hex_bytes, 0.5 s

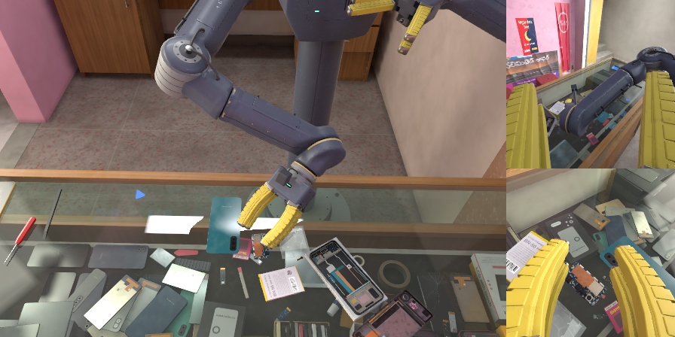R 7 739 484, -61 52 -60, -70 -1 71, 51. L 243 387 739, -76 7 -64, -64 -19 74, 110. Camera 798, 0 74 68, 100 0 0

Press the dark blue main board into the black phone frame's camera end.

80B7DB7E9BE27DD5828AC800800800800800800002
